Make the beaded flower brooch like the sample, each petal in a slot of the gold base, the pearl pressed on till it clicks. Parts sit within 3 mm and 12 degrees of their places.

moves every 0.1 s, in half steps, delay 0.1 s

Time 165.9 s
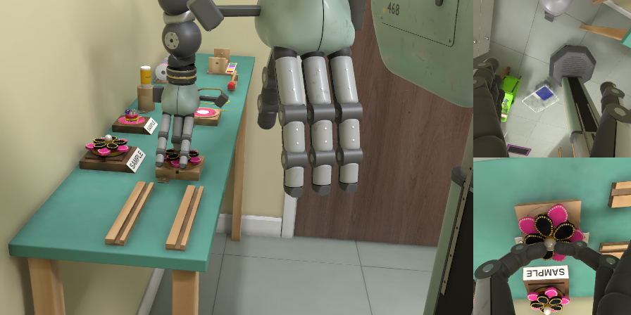C523 R475609514500600500492500400008t500484629i523602629m500510631r477602629e507504571 L514544363500600500476500597126t500576645i523426647m500426647r477426647e578446330

Ri500496504r500495504
Ri500496503m500494497r500496503
Rt500505498i500497503m500493497r500495504
Rt500505497i500496503m500492496r500495504
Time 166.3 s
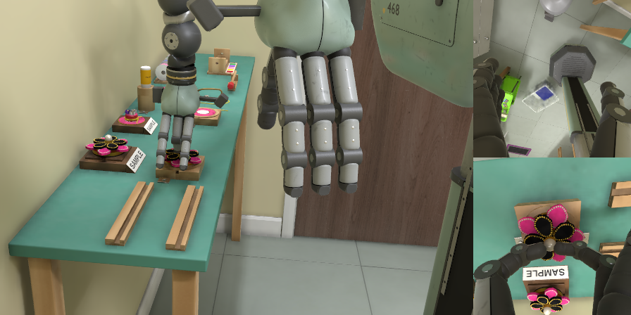C523 R475609514500600500492500400008t500484629i523597634m500510631r477597634e507504571 L514544363500600500476500597126t500576645i523426647m500426647r477426647e578446330

Rt500506497i500495503r500494504
R502496501m500491495r500493504
R502494501t500507496i500499501m500490494r500493504
R503492500i500501499m500489494r500494504
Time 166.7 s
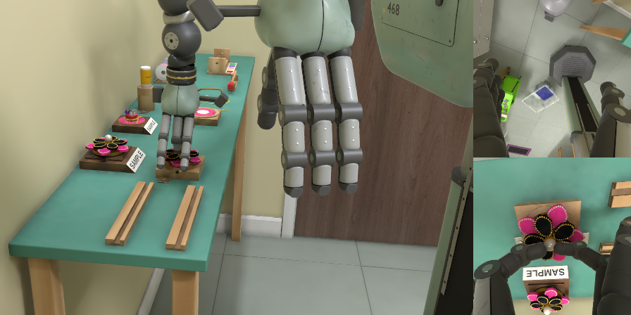C523 R475609514500600500492500400008t500484629i523589640m500510631r477590638e507504571 L514545363500600500476500597126t500576645i523426647m500426647r477426647e578446330

R503492500r500495503
Ri500501499r500494503
Rt500508496r500493503
hold
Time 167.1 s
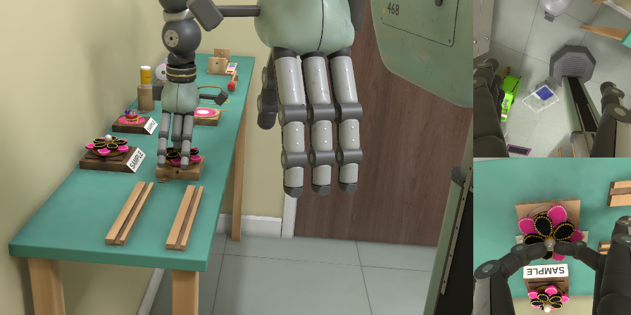C523 R475608514500600500492500400008t500484629i523586642m500509631r477583642e507504571 L514544363500600500476501597126t500576645i523426647m500426647r477426647e578446330

hold
R503502500
R503506500
R503506500
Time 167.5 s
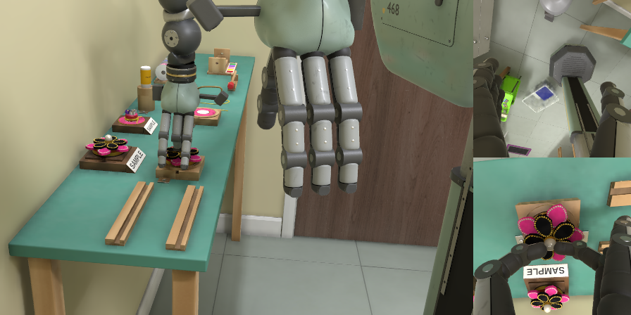C523 R475608514500600500492500400008t500484630i523585642m500510631r477578644e507504571 L514544363500600500476501597126t500576645i523426647m500426647r477426647e578446330

R501504498
hold
hold
hold
